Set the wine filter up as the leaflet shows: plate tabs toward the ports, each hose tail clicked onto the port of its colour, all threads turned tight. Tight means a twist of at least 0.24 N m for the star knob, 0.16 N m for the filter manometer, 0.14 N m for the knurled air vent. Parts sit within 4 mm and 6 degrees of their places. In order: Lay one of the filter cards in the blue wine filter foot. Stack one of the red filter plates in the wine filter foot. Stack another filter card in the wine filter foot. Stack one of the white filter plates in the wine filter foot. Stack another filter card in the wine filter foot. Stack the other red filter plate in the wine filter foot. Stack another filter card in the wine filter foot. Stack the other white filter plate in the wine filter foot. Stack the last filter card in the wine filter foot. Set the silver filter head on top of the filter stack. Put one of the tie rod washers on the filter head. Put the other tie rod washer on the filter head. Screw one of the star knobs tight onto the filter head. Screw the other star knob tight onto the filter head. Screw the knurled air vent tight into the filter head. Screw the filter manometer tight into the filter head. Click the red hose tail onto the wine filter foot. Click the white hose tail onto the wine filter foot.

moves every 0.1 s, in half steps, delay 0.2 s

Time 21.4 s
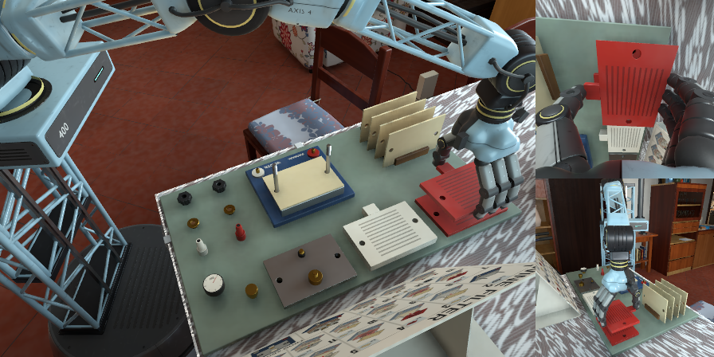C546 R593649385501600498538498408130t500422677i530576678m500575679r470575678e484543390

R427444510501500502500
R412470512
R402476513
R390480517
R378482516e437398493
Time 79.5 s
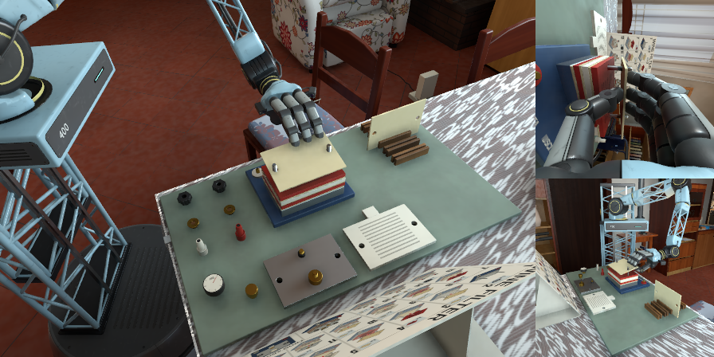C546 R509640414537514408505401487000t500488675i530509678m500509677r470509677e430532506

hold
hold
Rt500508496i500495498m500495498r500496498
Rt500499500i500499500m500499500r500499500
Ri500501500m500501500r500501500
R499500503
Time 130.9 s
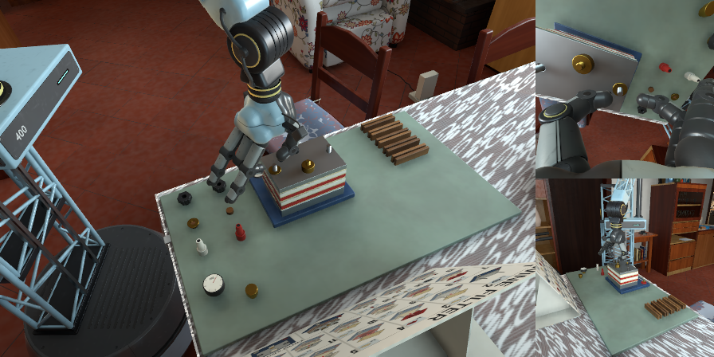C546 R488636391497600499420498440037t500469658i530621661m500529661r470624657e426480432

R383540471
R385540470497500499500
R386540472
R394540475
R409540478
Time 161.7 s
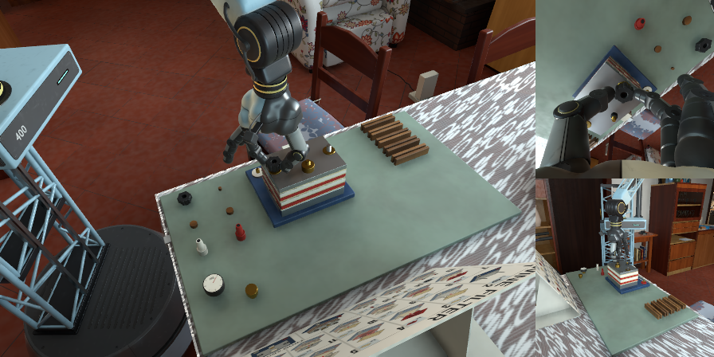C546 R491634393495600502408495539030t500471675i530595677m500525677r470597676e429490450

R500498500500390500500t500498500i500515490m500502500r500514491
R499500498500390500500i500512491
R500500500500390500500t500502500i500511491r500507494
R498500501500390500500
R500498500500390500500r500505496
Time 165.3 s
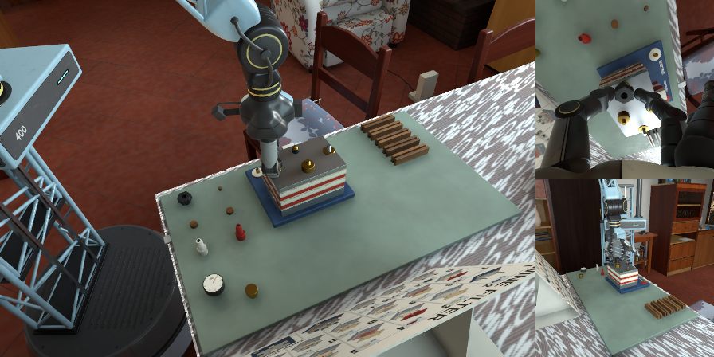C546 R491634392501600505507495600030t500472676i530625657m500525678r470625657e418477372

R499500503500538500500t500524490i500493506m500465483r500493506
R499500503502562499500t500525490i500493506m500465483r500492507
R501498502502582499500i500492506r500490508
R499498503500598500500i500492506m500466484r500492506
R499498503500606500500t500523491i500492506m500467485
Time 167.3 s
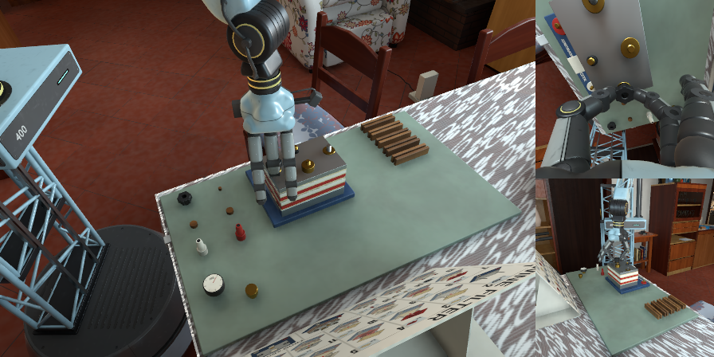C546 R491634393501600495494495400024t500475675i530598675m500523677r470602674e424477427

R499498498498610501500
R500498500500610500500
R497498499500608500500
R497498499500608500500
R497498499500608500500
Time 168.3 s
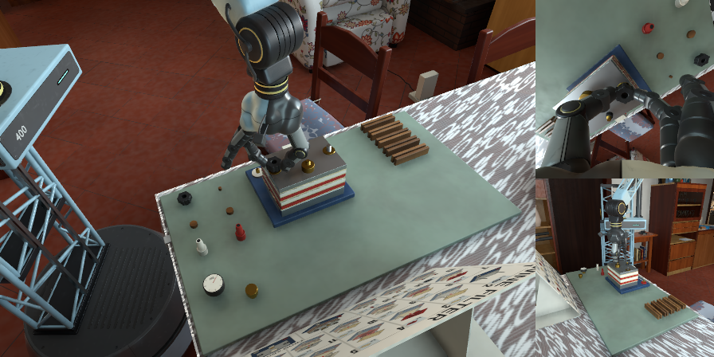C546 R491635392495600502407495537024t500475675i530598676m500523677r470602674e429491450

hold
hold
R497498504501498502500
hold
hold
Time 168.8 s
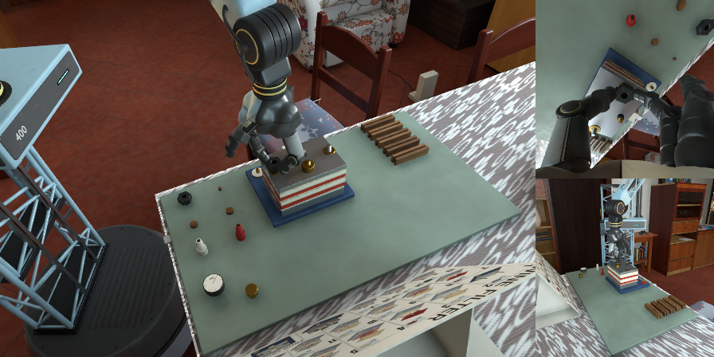C546 R491635392496600503421495561024t500475675i530598676m500522677r470602674e430493453

Rt500511496m500484494
Rt500501500m500499500
R499498503500496500500t500499500m500501500
R498498501500494500500
R498500501500478500500t500500499m500501499
R498500501500458500500
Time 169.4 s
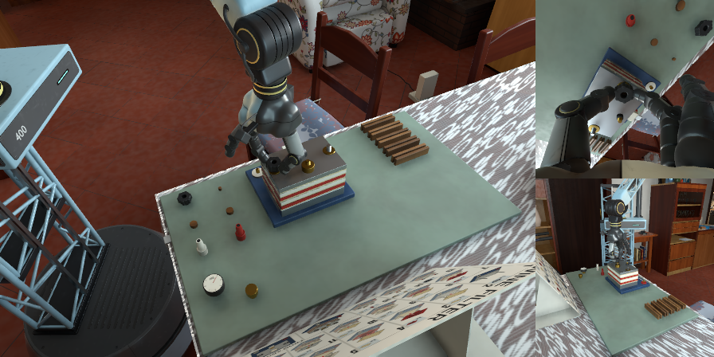C546 R491634393496600504420495560028t500472676i530598676m500524678r470602674e430493453

R500500500500434500500t500497499i500502499m500505500r500501499
R500500500500416500500t500494500i500514492m500507501r500512492
R500500500500402500500t500494500i500520487r500517488
R499500498500394500500i500519487r500515489
R500498500500390500500t500499500i500513491r500512491
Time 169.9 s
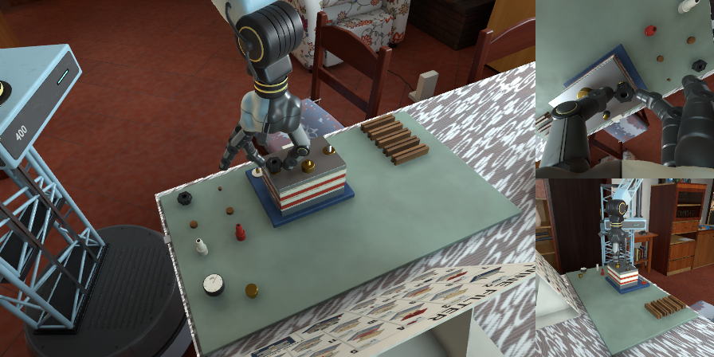C546 R491634393495600501401495514037t500468676i530605672m500529678r470607670e429489449

R500498500498390501500i500509493m500501500r500508494
R500498500500390500500i500505495r500506495
R498500501500390500500
R499498498500390500500i500502498
R500498500500390500500i500503497r500503497
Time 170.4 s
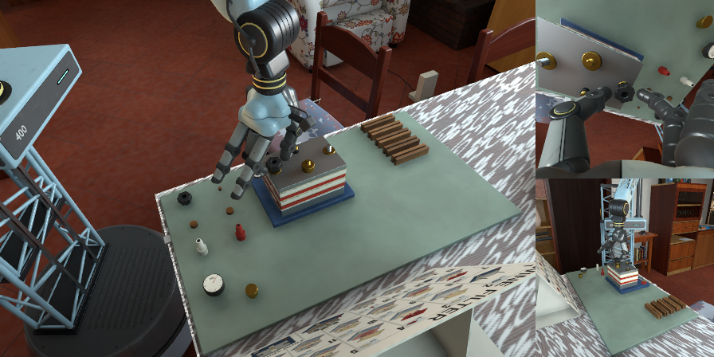C546 R491634392497600496433494426042t500466676i530622659m500531678r470624658e426482438

R500500500500390500500i500503497r500505496
R499500498500390500500i500505496
R500500500500390500500r500503497
R500498500500390500500i500505496
R499500498500392500500i500504496
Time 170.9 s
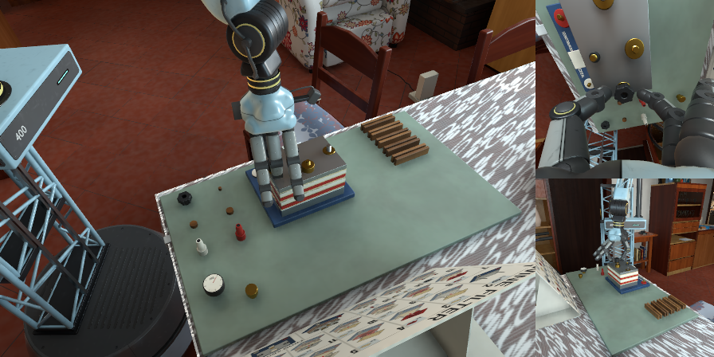C546 R491634392502600494524493403042t500466676i530620661m500531678r470625657e423476424

R499500498501392502500i500502498
R500498500501390502500
R500498500503390501500
R499500498502390499500
R499500498502390499500
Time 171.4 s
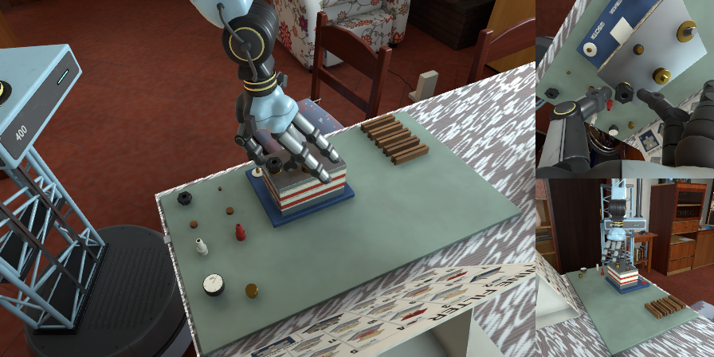C546 R491634393506600497594493466042t500466676i530625657m500531678r470625656e421472407

R500500500500390500500
R500500500501392502500
R499500498501392502500
R499500498501392502500
R500500500500398500500
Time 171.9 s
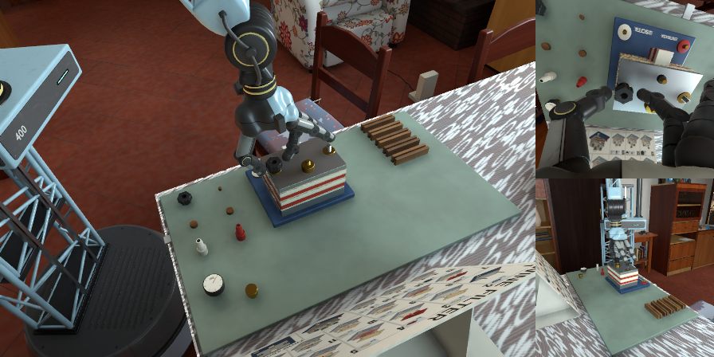C546 R491634393506600503581494559042t500466676i530625657m500531678r470625656e419473389

R500500500500406500500
R500502500502424499500
R499500498503442501500
R500500500501468502500
hold
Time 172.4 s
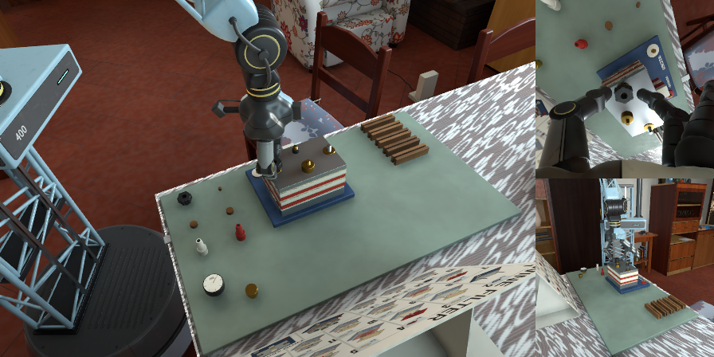C546 R491634392502600505513495599042t500466676i530625657m500531678r470625656e418477373

hold
R500500500
hold
Rt500503500m500497500
Rt500506500m500493500
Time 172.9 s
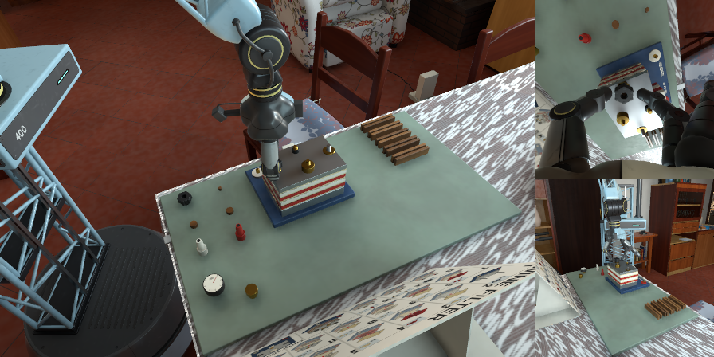C546 R491634392501600505504495600042t500466676i530625657m500531678r470625656e418478371

Rt500510500m500490500
R500500500500502500500t500504500m500495500
Rt500504500m500495500
Rt500505498i500499501m500492497r500498502
R500500500500510500500t500516494i500494505m500475490r500493506
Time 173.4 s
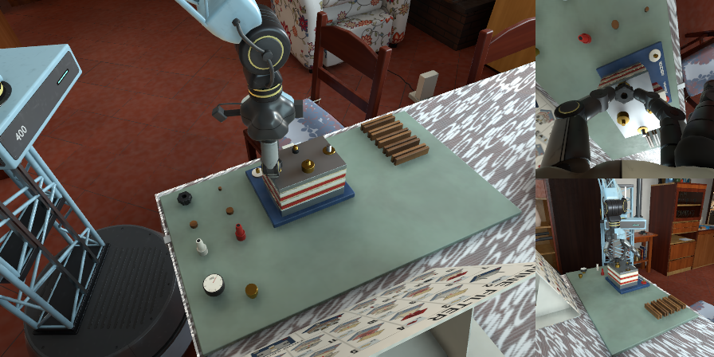C546 R491634392501600505505495600029t500472676i530625657m500524678r470625656e418478371

R500500500499528498500t500526489i500493506m500462480
R500498500499552498500t500527488i500493506m500461479r500492506
R500498500500574500500t500527489i500492506m500461480r500492506
R500498500500592500500i500492506r500492506
R498498501500602500500i500492506r500492505
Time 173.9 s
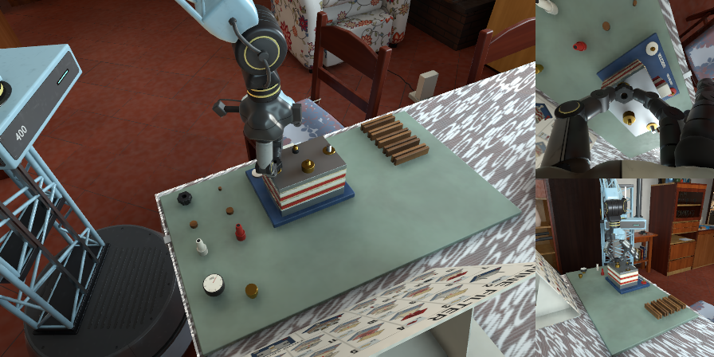C546 R491634392503600505530495595024t500474675i530618663m500521677r470617663e418477374

R498498501500608500500i500492505r500492505
R500498500500610500500i500492505r500492505
R500498500499610498500r500492505
R500498500499610498500t500525490i500494503r500492505
R500498500500610500500i500495503m500462481r500493504
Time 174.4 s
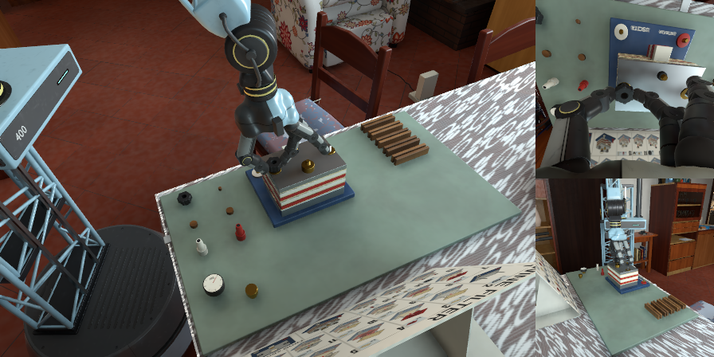C546 R491634392506600502594494534024t500474675i530606671m500522677r470605671e419473389

R501498502500610500500
R501498502500610500500i500496502
R500498500498610501500
R500498500498610501500
R500498500497610499500
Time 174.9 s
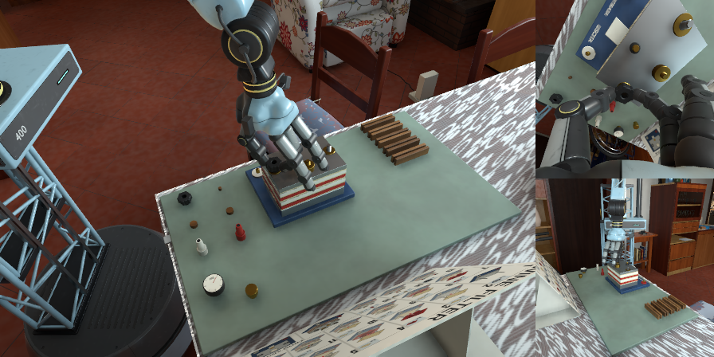C546 R491634392505600497581494441024t500474675i530599675m500522677r470598676e421473407

R500498500499610498500i500498500r500499500
R500498500500610500500
R500498500500610500500i500497501m500463481r500499500
R500498500498608501500r500498500
R500498500498608501500
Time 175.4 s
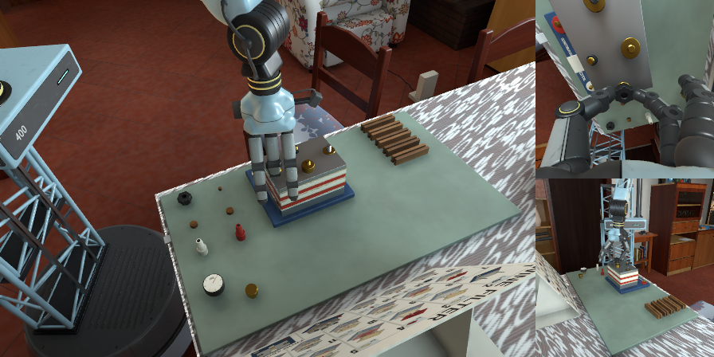C546 R491635392500600495496495400024t500474675i530595676m500522677r470596676e424476425

R500498500500610500500
R500498500499610498500
R498498501500610500500
R498498501500610500500
R500498500500610500500t500524490m500463482
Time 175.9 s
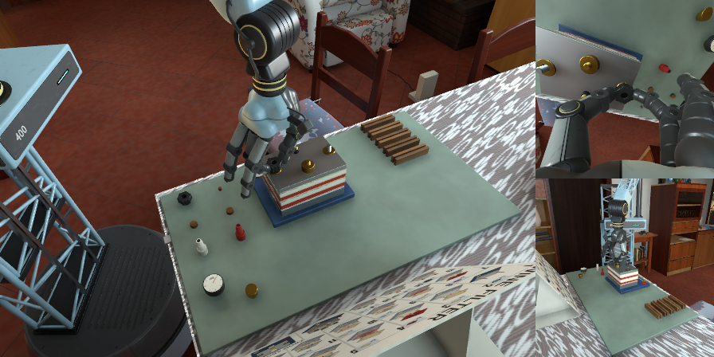C546 R491635392496600497416495446024t500475675i530594676m500522677r470594676e427483439

R498498501500606500500
R499498503500598500500
R498498501500584500500m500464482
R498498501500568500500
R499498503500544500500
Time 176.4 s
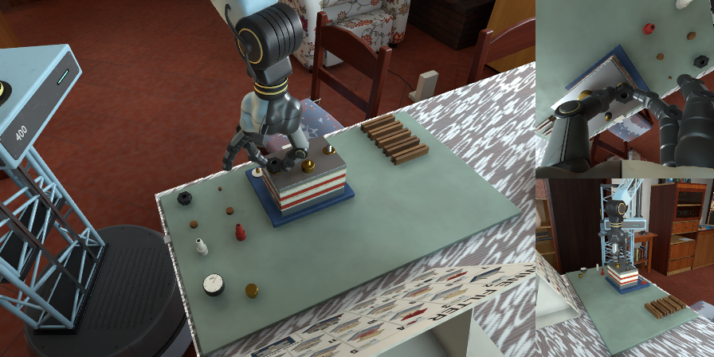C546 R491635392495600502406495535024t500474675i530594676m500522677r470594676e429490449

R499498503500520500500
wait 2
Rt500518493m500472488
Rt500506498m500490497
Rt500499500m500500501
R498498501500494500500m500501500
R500498500500478500500
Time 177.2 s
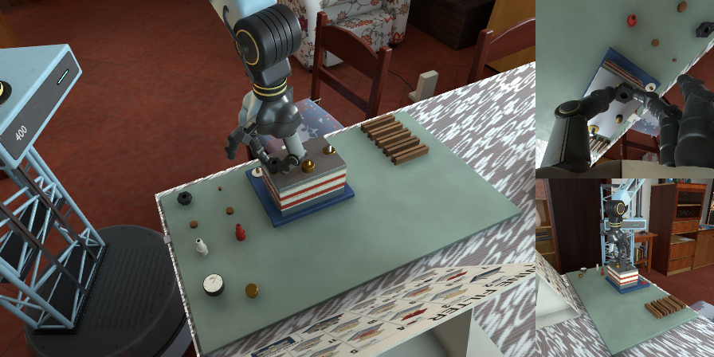C546 R491635393496600504420495559025t500474675i530594676m500522677r470594676e430493453

R500500500500458500500t500500499m500501499
R499500498501434502500t500498499i500502499m500503499r500502499
R499500498500416500500t500494500i500511494m500508500r500511495
R500500500500402500500t500493500i500517491r500520489
R498500501500394500500t500493501i500517490m500506501
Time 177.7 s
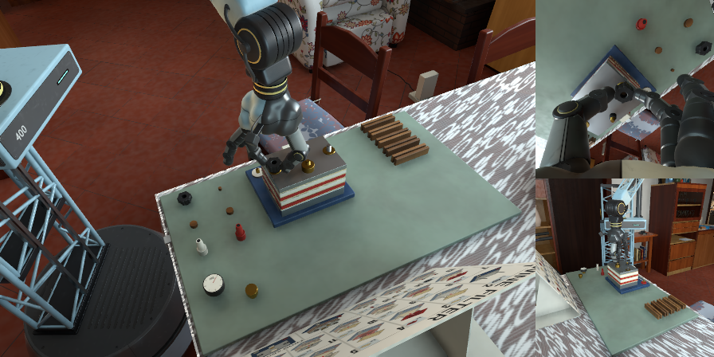C546 R491635393495600502407494536030t500471675i530594676m500524677r470594676e429491450

R500498500500390500500t500498501i500516490m500502501r500516490
R500498500500390500500t500501500i500513490r500512491
R500498500500390500500t500502500i500511492r500509493
R500500500500390500500i500507494r500504496
R500500500500390500500r500505496
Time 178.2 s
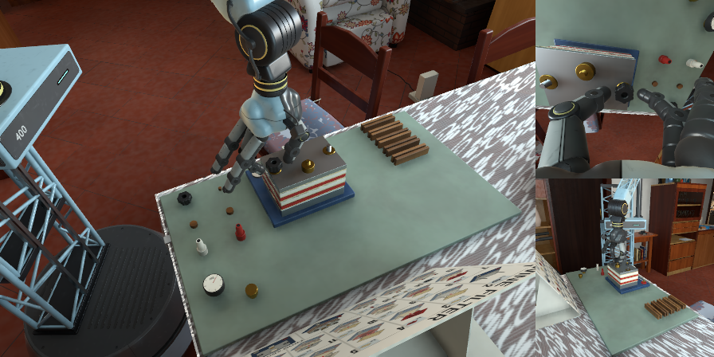C546 R491635392495600497415495447044t500465676i530617663m500532678r470620661e427484440

R500498500500390500500
R500498500500390500500
R499500498500392500500i500503497
R499500498500392500500
R500500500500390500500i500503497
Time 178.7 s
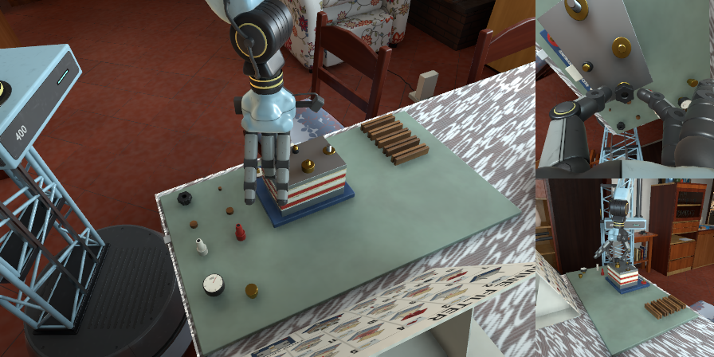C546 R491634392500600494497494400043t500466676i530620661m500532679r470624658e424477427

R500498500502390499500
R497500499502390499500i500503497
R499498498500390500500i500503497
R500500500500390500500i500506494
R500500500501390502500i500507494
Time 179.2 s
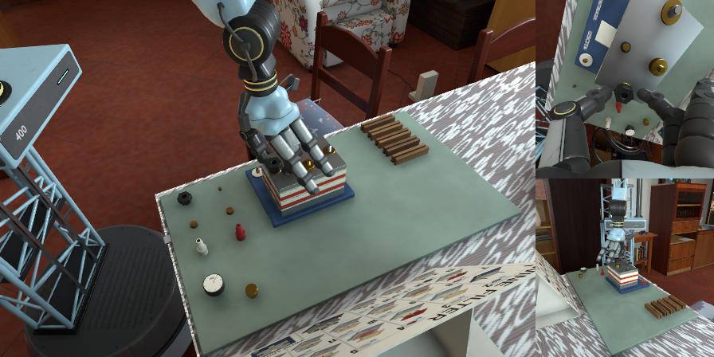C546 R491634392506600496581493442043t500466676i530618662m500532679r470625657e421473410

R499500498501392502500
R499500498501392502500i500503497
R500500500501390502500i500503497
R499500498503390501500
R499500498502392499500i500505496
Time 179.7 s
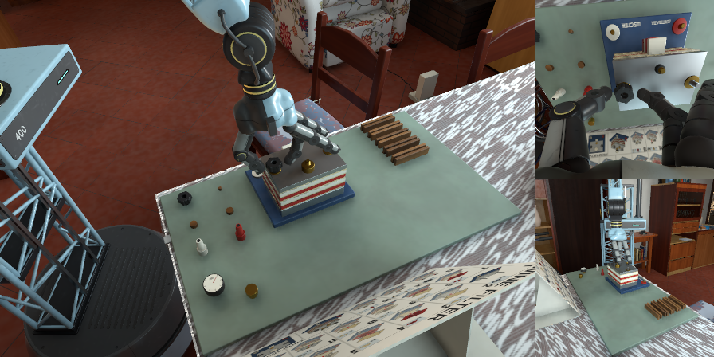C546 R491634393506600501594494534043t500466676i530623659m500532679r470625657e419473392

R499500498502398499500
R500500500500406500500
R500502500501424502500i500501499
R500500500501444502500
R500500500500470500500
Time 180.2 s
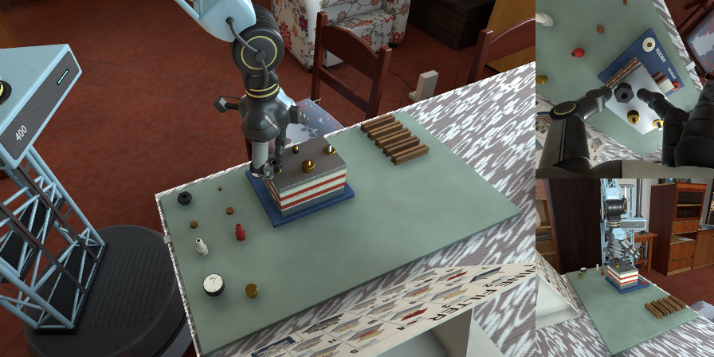C546 R491634392503600505529494596043t500466676i530625657m500532679r470625657e418476375

R500500500500488500500
hold
hold
hold
R500500500500502500500t500503500m500495499
